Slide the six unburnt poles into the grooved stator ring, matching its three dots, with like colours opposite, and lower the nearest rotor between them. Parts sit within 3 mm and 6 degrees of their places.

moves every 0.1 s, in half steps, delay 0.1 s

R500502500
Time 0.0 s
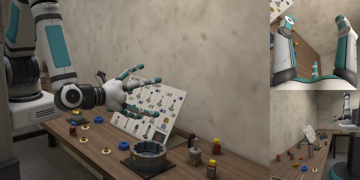C516 R509568469586508550551490414158t500410647i585472647m553573647r447573647l415472647e421476475

R499502506496498501500t500504500i496501500m498497500r502497500l504501500
R500502514490496501500t500507500i493502500m496494500r504494500l507502500
R499502526480492503500t500510500i491503500m494492500r506492500l509503500
R499502536472486504500t500510500i491503500m494492500r506492500l509503500
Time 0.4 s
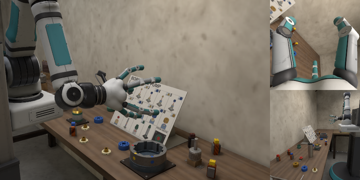C516 R509568472584512552554485417148t500418647i578474647m548567647r452567647l422474647e419475478

R496504549464482505500t500508500i491503500m494492500r506492500l509503500
R493506557458478505500t500506500i490503500m494492500r506492500l510503500
R492508564454474504500t500505500i490504500m494491500r506491500l510504500
R490508566454472502500t500506500i490504500m494491500r506491500l510504500
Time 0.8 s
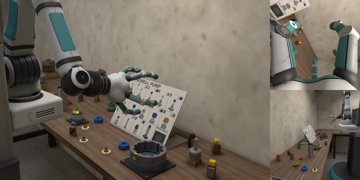C516 R508570484575531558566464434125t500427647i566478647m541556647r459556647l434478647e413471488

R489510568454470502500t500507500i490503500m494491500r506491500l510503500
R487512570456470500500t500507500i489503500m493491500r507491500l511503500
R485514571455468498500t500508500i489503500m493491500r507491500l511503500
R483514573455464496500t500508500i489504500m493491500r507491500l511504500
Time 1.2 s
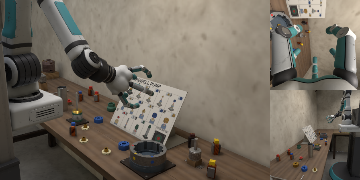C516 R505573499562551560577447466101t500436647i553482647m533545647r467545647l447482647e404469497

R484514575455462494500t500509500i489504500m493491500r507491500l511504500
R482516575457462494500t500508500i489504500m493491500r507491500l511504500
R480514575459460491500t500509500i489503500m493491500r507491500l511503500
R478514578460458489500t500510500i489503500m493490500r507490500l511503500
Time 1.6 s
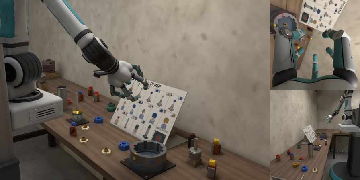C516 R501576515549567556578438507076t500447647i540487647m525535647r475535647l460487647e395469502

R478514579462456487500t500511500i489504500m493490500r507490500l511504500
R476514582464454485500t500511499i489504499m493490499r507490499l511504499
R474514582466452484500t500511499i494502499m496495499r504495499l506502499
R472514582468450484500t500511500i494502500m497495500r503495500l506502500
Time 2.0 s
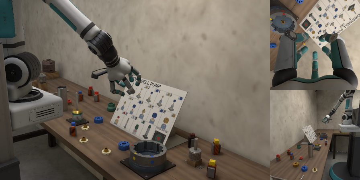C516 R495579532539577550561438549049t500461646i528491647m517524647r483524647l472491647e390469501

R470514583471450482500t500511500i496501500m498497500r502497500l504501500
R469514585473448481500t500508500i499500500m500499500r500499500l501500500
R466514583475448481500t500508496i486504494m491488494r509488494l514504494
R466514583475448481500t500501500i498501500m499499500r501499500l502501500
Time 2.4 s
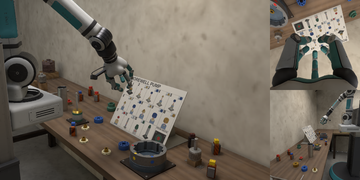C516 R488582550531583546528445579034t500473646i523492646m514519646r486519646l477492646e391469499

R464514583477446481500t500500501i501500500m500501500r500501500l499500500
R462514584479444481500t500509497i490503495m494492495r506492495l510503495
R460516582482444482500t500500501i503499501m502502501r498502501l497499501
R460516580484446482500t500500501i500500501m500500501r500500501l500500501
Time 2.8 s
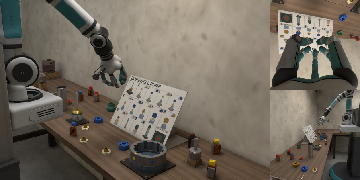C516 R481584566526586544491457590022t500478644i517494643m510514643r490514643l483494643e394469499

R458516580484444484500t500496502i507498503m505506503r495506503l493498503
R458516578484444484500i504499502m503504502r497504502l496499502
R458518578484444484500
R458520578484442486500
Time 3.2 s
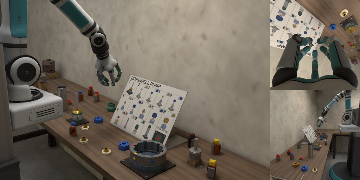C516 R471588585519589541446474580034t500475646i523493646m515520646r485520646l477493646e401469505

R457520576484442488500
R459522576484442488500
R459528576484442488500
R461534576485442490500
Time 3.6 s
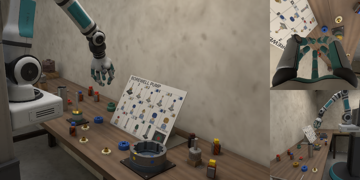C516 R462593601510593536415489552035t500475646i523492647m515520647r485520647l477492647e409471516

R463538573485442490500
R463540573483442490500
R463540575481442492500
R465540575479442493500
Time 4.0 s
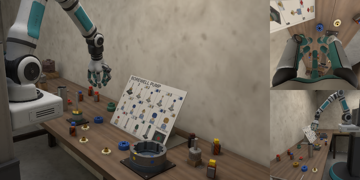C516 R454601617503597525401500512035t500475646i523492647m515520647r485520647l477492647e414476532

R467538575479444495500
R465536573477444495500
R466530567479448497500
R469524556481456496500
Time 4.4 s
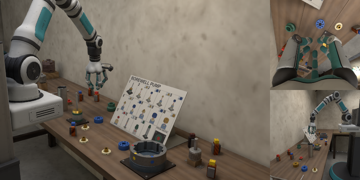C516 R447609633500600509404503471035t500475646i523492647m515520647r485520647l477492647e417486550

R475514544486466498500
R482508531490476499500
R490504515494486499500
hold
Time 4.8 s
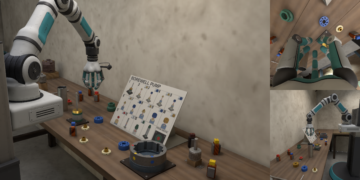C516 R443611640500600500412500453035t500475646i523492647m515520647r485520647l477492647e416493559

hold
hold
hold
hold
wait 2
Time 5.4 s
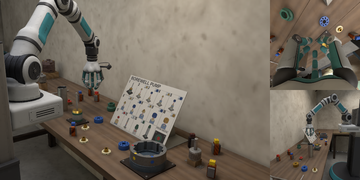C516 R443611640500600500412500453035t500475646i523492647m515520647r485520647l477492647e416493559

R501502496
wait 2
R500500498
B501503500
B504510500
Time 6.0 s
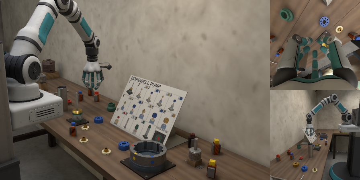C516 R443611640500600500412500453035t500475646i523492647m515520647r485520647l477492647e416493559

B508520500
B512530500
B516539501
B519547501
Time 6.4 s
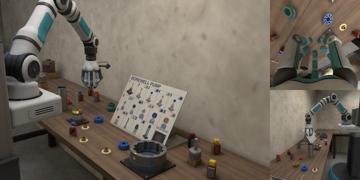C516 R438611649500600500412501453035t500475646i523492647m515520647r485520647l477492647e411493570

B521554501
B523558501
B525561501
B526563500
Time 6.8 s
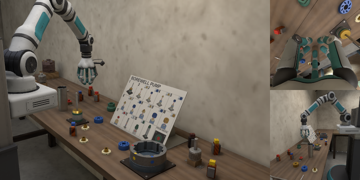C516 R427611672500600500412501452035t500475646i523492647m515520647r485520647l477492647e399493594

B525563500
B524562501
B523558501
B521553501
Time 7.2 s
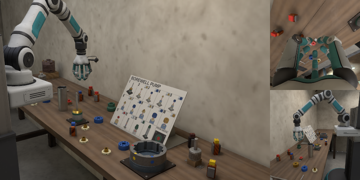C516 R414611698500600500412500452035t500475646i523492647m515520647r485520647l477492647e387493620

B519547501
B516539501
B512530500
B508521500
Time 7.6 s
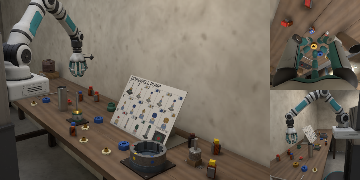C516 R405611717501600500412500452035t500475646i523492647m515520647r485520647l477492647e379493637

B504511500
hold
hold
hold
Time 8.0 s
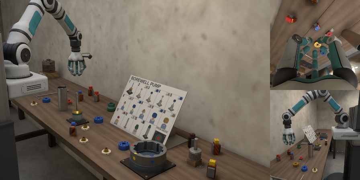C516 R404611721500600500412500452035t500475646i523492647m515520647r485520647l477492647e378493639

hold
hold
hold
R500504498
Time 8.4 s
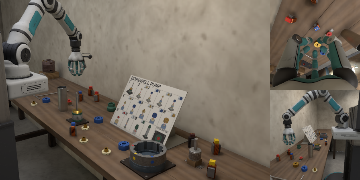C516 R404611721500600500412500452035t500475646i523492647m515520647r485520647l477492647e378493639

R500516498
R500530498
R499536496
R502532498
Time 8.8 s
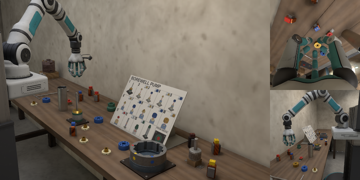C516 R403614721500600500412500452035t500475646i523492647m515520647r485520647l477492647e378494641

R502520498
hold
hold
hold
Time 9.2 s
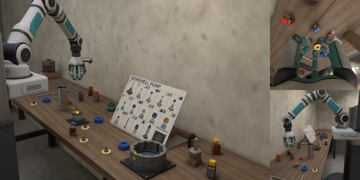C516 R404619721500600500412500452035t500475646i523492647m515520647r485520647l477492647e379496642

R513514488500506500500
R524530481500512500500
R524550483500512502500
R515560490500508502500
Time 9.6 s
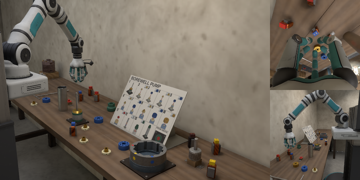C516 R407623719500600500410500457035t500475646i523492647m515520647r485520647l477492647e380497643

R507556495
R501540496
R502522498
R500508498
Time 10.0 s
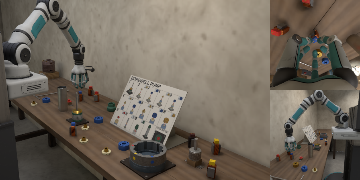C516 R408633718499600500409499459035t500475646i523492647m515520647r485520647l477492647e383502647

hold
hold
hold
R500522498
R500542500t500501500i498501500m499498500r501498500l502501500
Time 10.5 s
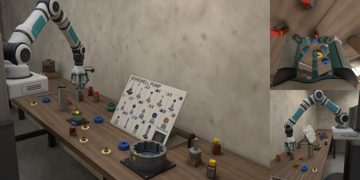C516 R408635718500600500409500459035t500475646i523492647m515520647r485520647l477492647e383503647

R500550498500500498500t500505500i495502500m497496500r503496500l505502500
R500542498t500508500m495493500r505493500
R500526498t500507501i495502500m497496500r503496500l505501500
R500510498t500505501i495501500m496495500r504495500l506501500
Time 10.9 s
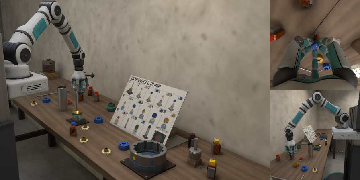C516 R408643718501600500409500459022t500482647i518495646m511515647r489515647l481494647e384508651

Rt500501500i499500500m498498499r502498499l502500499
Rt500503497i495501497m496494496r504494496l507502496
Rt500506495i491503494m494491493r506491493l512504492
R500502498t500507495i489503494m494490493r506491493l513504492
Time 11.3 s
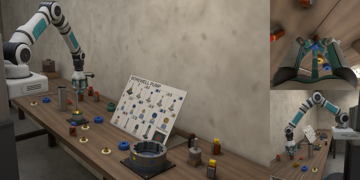C516 R408643718501600500409501459017t500483646i517495645m509513646r491513646l481494647e384508651

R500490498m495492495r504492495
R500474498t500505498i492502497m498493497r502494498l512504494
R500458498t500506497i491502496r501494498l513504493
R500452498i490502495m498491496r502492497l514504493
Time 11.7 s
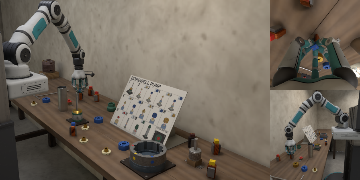C516 R408638718501600500409500459015t500483646i517495645m508513645r492512645l483495646e383505649

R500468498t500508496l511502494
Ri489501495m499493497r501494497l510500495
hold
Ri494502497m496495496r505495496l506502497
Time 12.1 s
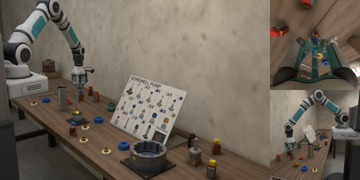C516 R408634718500600500409500459006t500488644i510496643m507508643r493508643l489495643e383503647

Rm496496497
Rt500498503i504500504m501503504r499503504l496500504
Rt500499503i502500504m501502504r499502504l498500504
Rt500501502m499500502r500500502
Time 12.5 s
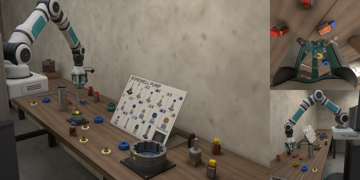C516 R408634718500600500409500459010t500486646i513495646m508510646r492510646l487496646e383503647

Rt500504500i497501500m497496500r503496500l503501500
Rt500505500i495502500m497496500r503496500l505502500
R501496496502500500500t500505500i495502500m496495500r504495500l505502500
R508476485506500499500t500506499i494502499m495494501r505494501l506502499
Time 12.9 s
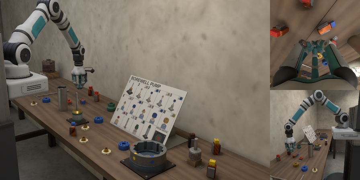C516 R408634718501600500409501459006t500489648i511496648m507509648r493509648l489496648e383503647

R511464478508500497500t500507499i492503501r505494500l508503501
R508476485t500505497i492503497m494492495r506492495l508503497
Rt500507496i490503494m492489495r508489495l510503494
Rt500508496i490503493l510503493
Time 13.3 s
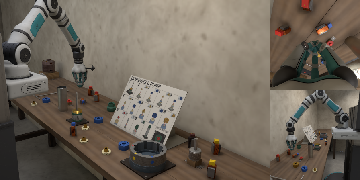C516 R410629715502600504409503459004t500490648i510497650m506508651r494508651l490497650e382498643

R500496498t500506497i492503495m494491496r507491496l508503495
R501482494502502500500t500491500i507498499m503504500r497504500l493498499
R504476487502506500500t500473501i528492500m518524500r483523500l472492500
R509484477504512499500t500460499i535490499m523532497r477531497l464489499
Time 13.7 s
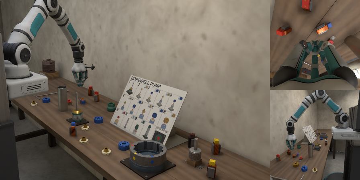C516 R410627715502600504408504460009t500486648i513495649m507509652r493509652l487496649e382497642

R514500468504518499500t500470498i532490498m521529495r479529495l468490498
R519514457506526499500t500483497m513518495
R520522453506534501500t500494499r494509497
R520526455504536503500i503498499m502504499
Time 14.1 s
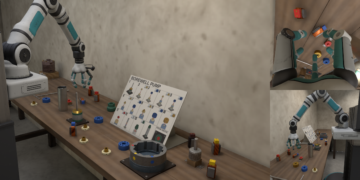C516 R414628707503600508402505478084t500449646i548485647m530540647r471540647l452485647e383493637

R517530461501532506500i501499500l499499500
R514532470501526508500
R509532479503520510500
R506530487503512508500
